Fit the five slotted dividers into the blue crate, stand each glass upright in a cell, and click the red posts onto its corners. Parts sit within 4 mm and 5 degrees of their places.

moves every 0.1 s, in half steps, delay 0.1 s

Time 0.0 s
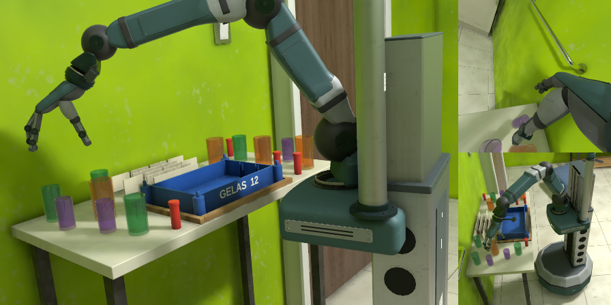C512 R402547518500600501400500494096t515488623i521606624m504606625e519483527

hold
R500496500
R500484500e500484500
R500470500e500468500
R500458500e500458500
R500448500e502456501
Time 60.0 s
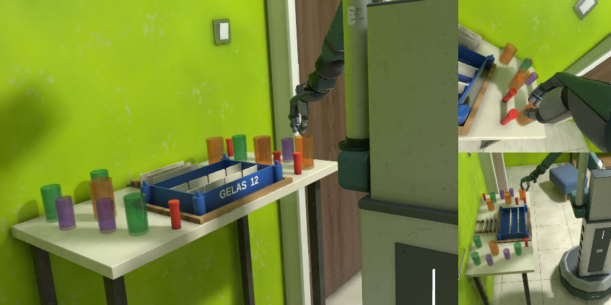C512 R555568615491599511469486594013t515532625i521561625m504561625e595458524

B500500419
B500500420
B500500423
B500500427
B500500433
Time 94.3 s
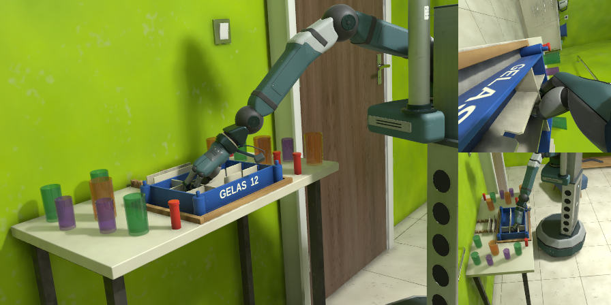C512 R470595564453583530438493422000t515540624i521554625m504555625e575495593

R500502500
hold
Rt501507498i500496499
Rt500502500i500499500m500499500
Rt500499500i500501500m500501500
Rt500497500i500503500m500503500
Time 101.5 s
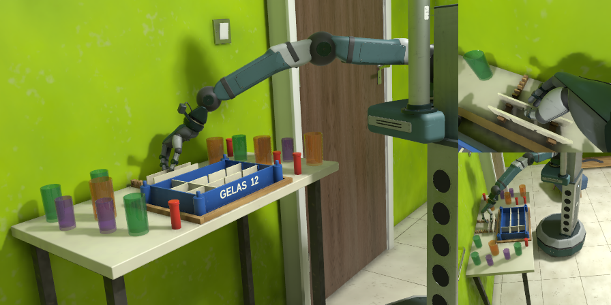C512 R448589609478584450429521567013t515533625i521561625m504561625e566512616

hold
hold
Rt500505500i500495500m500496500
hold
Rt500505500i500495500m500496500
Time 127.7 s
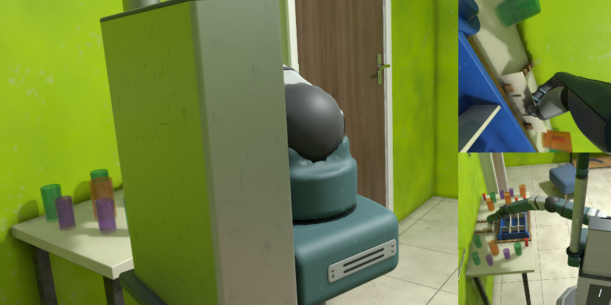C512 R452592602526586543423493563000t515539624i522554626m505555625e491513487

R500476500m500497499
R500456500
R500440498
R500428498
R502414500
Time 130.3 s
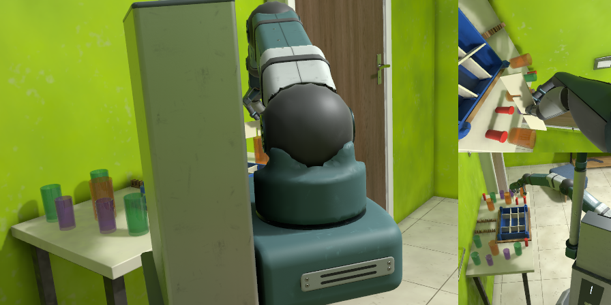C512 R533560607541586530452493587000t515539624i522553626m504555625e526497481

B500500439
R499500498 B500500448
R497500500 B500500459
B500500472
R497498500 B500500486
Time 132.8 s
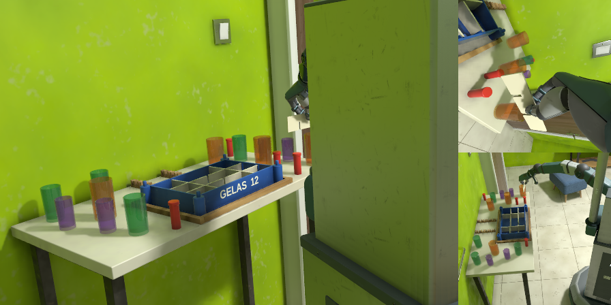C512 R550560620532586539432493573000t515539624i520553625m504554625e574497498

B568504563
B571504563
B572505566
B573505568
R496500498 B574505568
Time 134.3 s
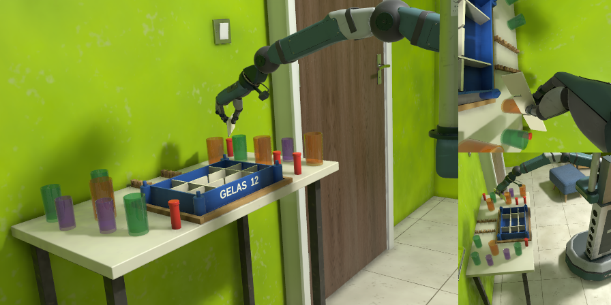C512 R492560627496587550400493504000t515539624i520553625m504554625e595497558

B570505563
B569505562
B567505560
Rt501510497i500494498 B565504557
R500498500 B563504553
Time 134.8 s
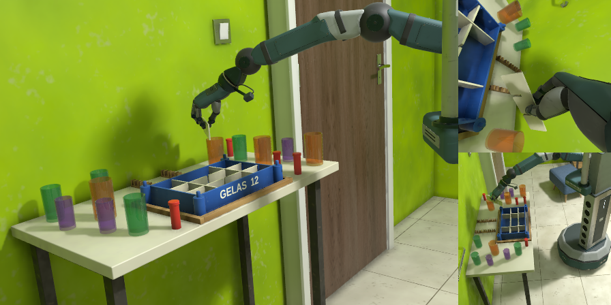C512 R474560619483587547402493479000t515539624i520553625m504554625e592497577

B560503551
R500500500 B557503549
B555503547
B552503545
B549502540
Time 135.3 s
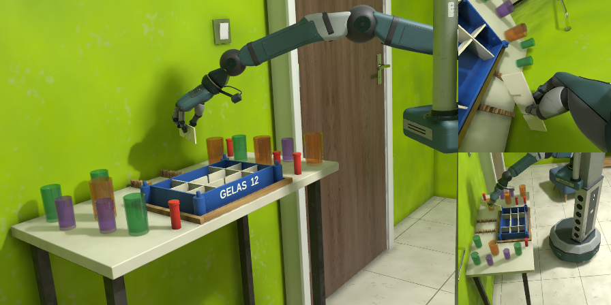C512 R462560610474587543409493460000t515539624i521554626m504555625e586497592

R502498499 B545502536
B541501534
B538501531
R500500500 B535501528
B531501526
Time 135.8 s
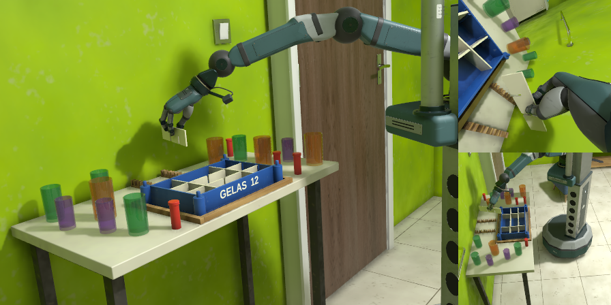C512 R455560604469586539415493448000t515539624i521554626m504555625e580497601

B527500521
B522500517
R502498504 B518500515
B515500513
B511500509
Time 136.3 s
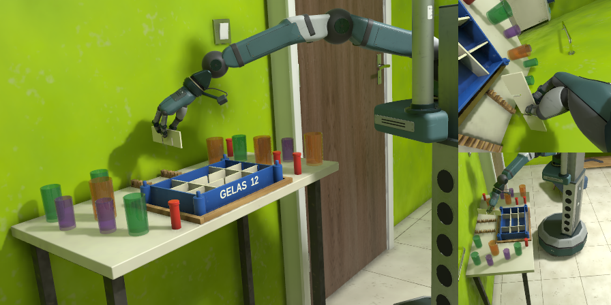C512 R450560600465586536420493441000t515539624i521554626m504555625e575497609

R500500500 B506500506
hold
hold
hold
hold
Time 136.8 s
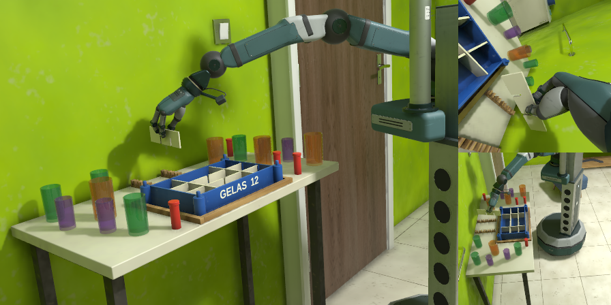C512 R449560599465586536421493440000t515539624i521554626m504555625e575497609

hold
hold
hold
hold
hold
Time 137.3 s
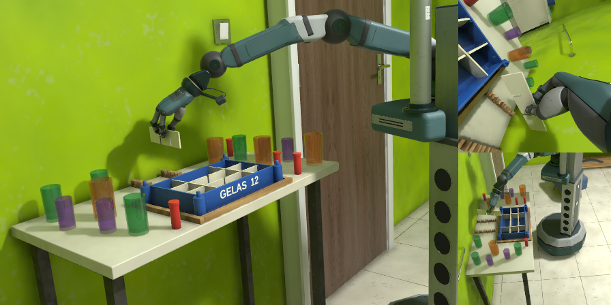C512 R449560599465586536421493439000t515539624i521554626m504555625e575497609

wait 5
B507500500
B515500500
B516500498
hold
hold
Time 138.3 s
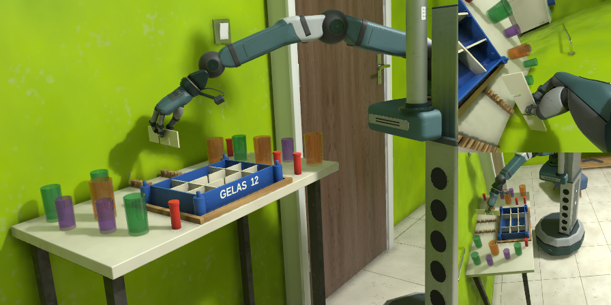C512 R447560604465587536421493439000t515539624i521554626m504555625e573497614

hold
hold
hold
hold
hold
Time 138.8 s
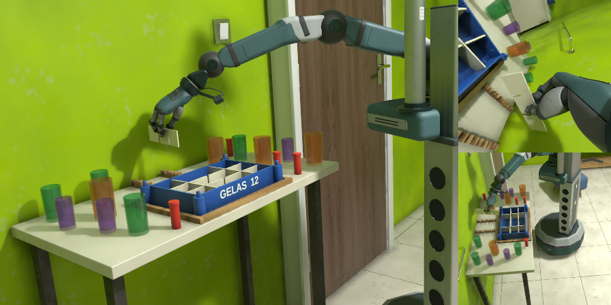C512 R448560604465586536421493440000t515539624i521554626m504555625e573497614

hold
hold
hold
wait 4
R522484483500496500500
R543472467503494501500
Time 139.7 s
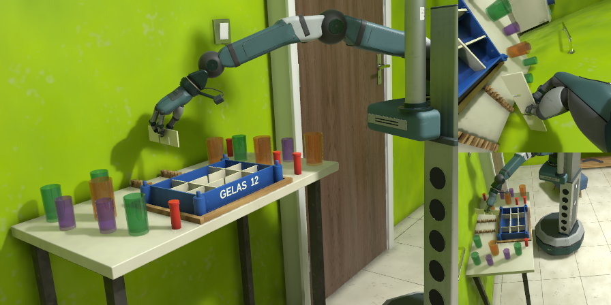C512 R449559602465586536421493439000t515539624i521554626m504555625e574494613

R565476452503490501500
R577492443503488501500
R581500437503486501500
R583502437504484500500
R581510437504484500500
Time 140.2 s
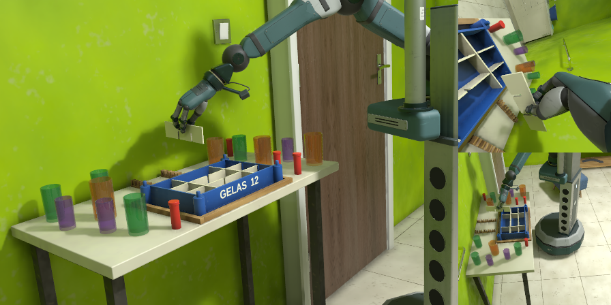C512 R469556588458584534429493430000t515539624i521554626m504555625e587475609

R576524440504484500500
R561550452502488499500
R543572467500492500500
R523576481
R508562493
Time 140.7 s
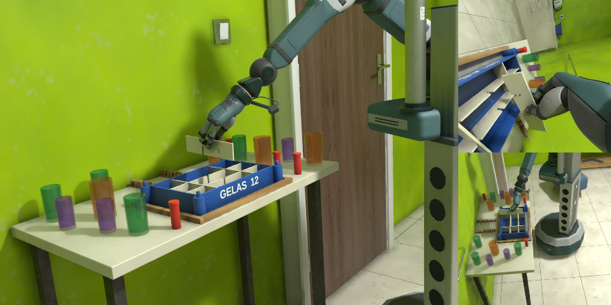C512 R483570577454583531436494423000t515539624i521554626m504555625e590473604

R503536497499500498500
hold
hold
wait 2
R500506500
R500512500499500503500
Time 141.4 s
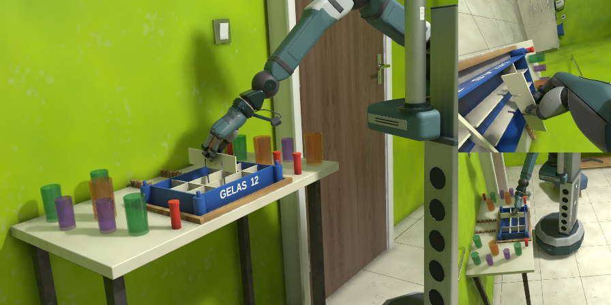C512 R483575577455584531436494423000t515539624i521554626m504555625e588475604

R500516500
R500516500
R500514500
R500510500
R502506499
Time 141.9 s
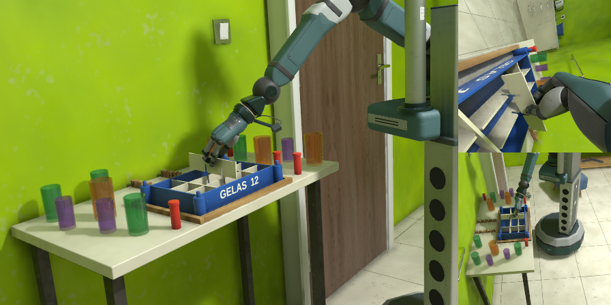C512 R483579576454583531436493423000t515539624i521554626m504555625e587477603

R504504499
R504504499
R502506499501500497500
R500508500500500496500
R497510499502500495500
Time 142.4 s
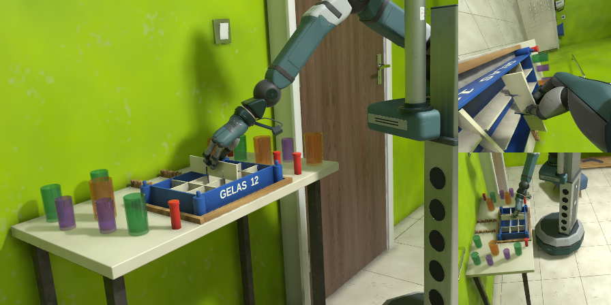C512 R483581576455584531436494423000t515539624i521554626m504555625e586478603

R497512499502500493500
R498512501502500493500
hold
hold
hold
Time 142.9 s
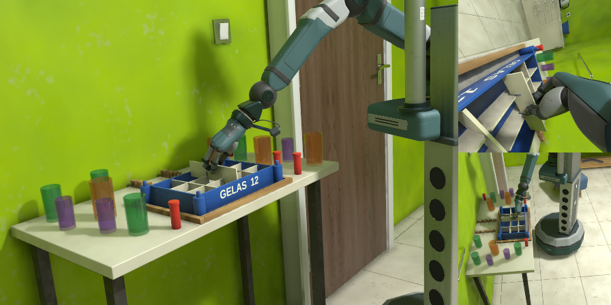C512 R483583576459585532436498423000t515539624i521554626m504555625e585480603

hold
R499506498501500497500
R497512499500500496500
R498516501
R501516502500500500500
R504514500500500504500
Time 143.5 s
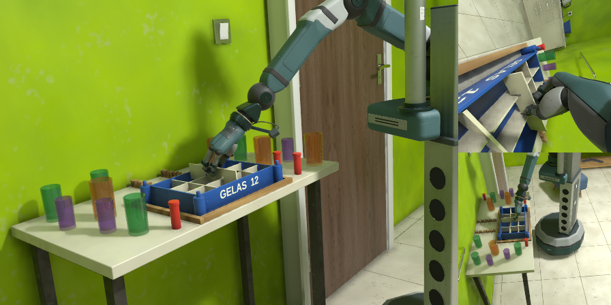C512 R483586576461586532436500423000t515539624i521554626m504555625e584482602

R504510500498500507500
R503506501
hold
hold
hold
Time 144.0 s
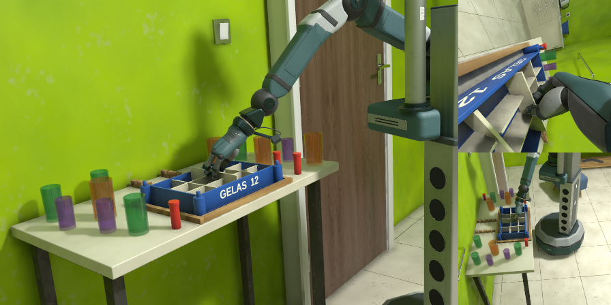C512 R483588576458585532436497423000t515539624i521554626m504555625e583482602

R502512499499500503500
R502522499498500505500
R502522499500500504500
R502514499
hold
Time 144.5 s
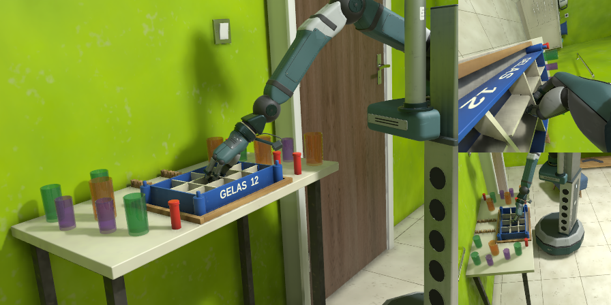C512 R483592576456584531436495423000t515539624i521554626m504555625e582484602

hold
Rt501507498i500495498
Rt500502499i500498499m500499499
Rt500499500i500501500m500501500
Rt500497500i500503500m500503500
Rt500495500i500505500m500506500
Rt501494500i500507500m500506500
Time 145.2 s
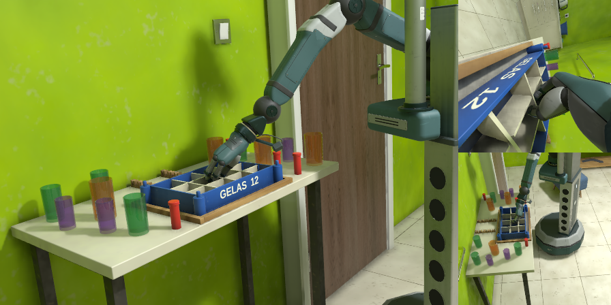C512 R483592576456584531436495423005t514536624i521556625m504557625e582484602

Rt501496500i500505500m500503500
Rm500501500
R500496500
R500474500
R500450500
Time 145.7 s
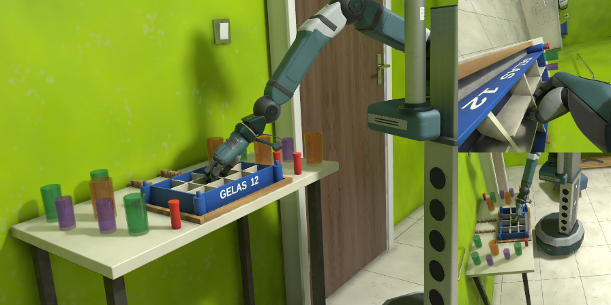C512 R483590576456584531436495423013t515533624i521561625m504561625e583483602

R501426502
R501414502
R500418500
R502432499
R500460500
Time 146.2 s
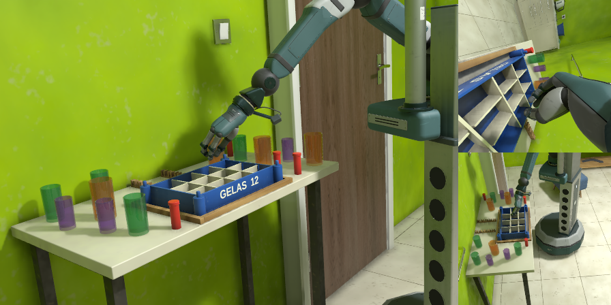C512 R483570576456584531436495423013t515533624i521561625m504561625e591473604

R500486500
hold
hold
hold
B499500498
B496500494
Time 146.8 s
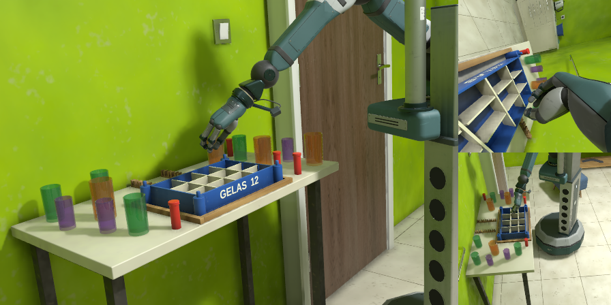C512 R483568576456584531436495423013t515533624i521561625m504561625e591472604

B492500488
B488500482
B485500476
R501498502 B481501470
B477501463
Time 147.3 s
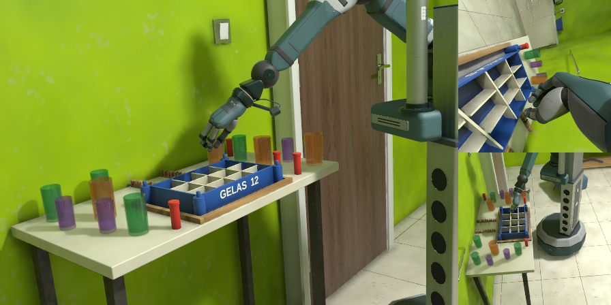C512 R483568583458584534431495428013t515533624i521561625m504561625e593472603

R501500502 B473501459
R500500500 B469501454
B466502448
B463502443
R501500502 B460502440
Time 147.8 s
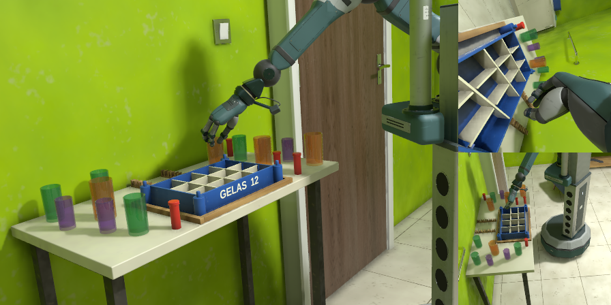C512 R486568599465584541419495442013t515533624i521561625m504561625e597472598

B457502436
B455503430
B453503427
R500500503 B451504425
B448504422
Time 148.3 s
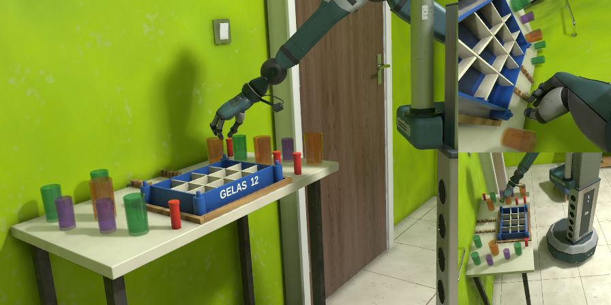C512 R494568620477584549406495465013t515533624i521561625m504561625e601472590

B447504420
B446504419
B445505416
B444505415
B444505416
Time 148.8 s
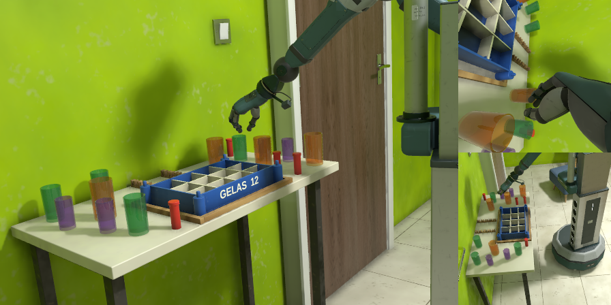C512 R511568641494584554400495496013t515533624i521561625m504561625e603472579

B444505417
B444505416
B444505417
B445505418
B446505419
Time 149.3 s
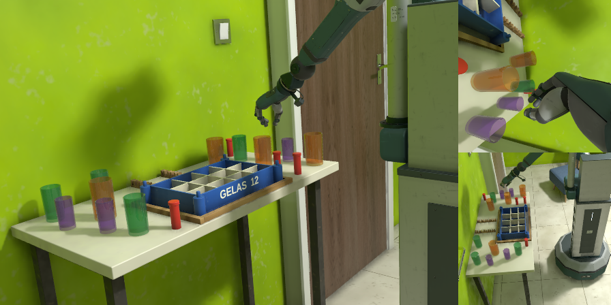C512 R533568655511584553404495528013t515533624i521561625m504561625e602472567

B448505421
B450504425
B452504428
B454504430
B456504433
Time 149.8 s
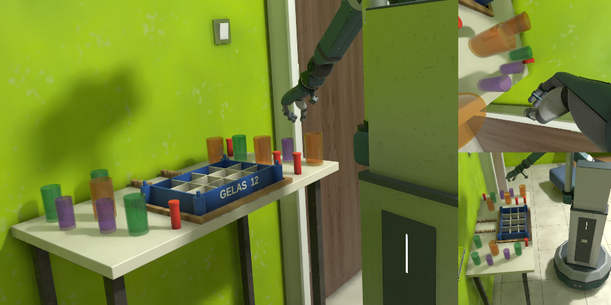C512 R557568662526584547416495555013t515533624i521561625m504561625e597472558

B458503439
B461503445
B464503449
R500500500 B468502454
B471502460
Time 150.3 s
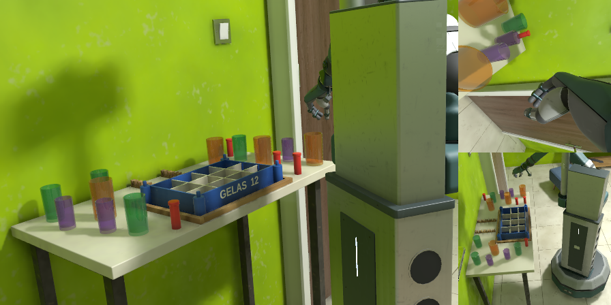C512 R576568662536584541431495572013t515533624i521561625m504561625e592472552

B475502466
B478501471
B482501478
B486501482
R497498499 B490501486
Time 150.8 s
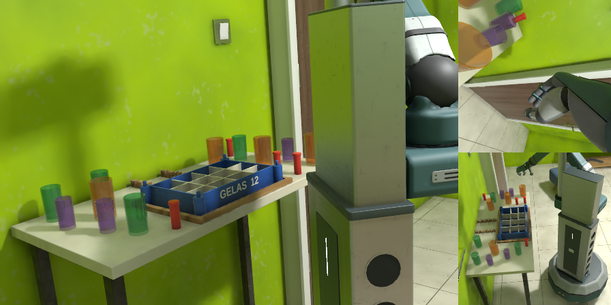C512 R585568661540584536439495579013t515533624i521561625m504561625e588472549

B494501491
R500500500
B500501501
B500501507
B500501513
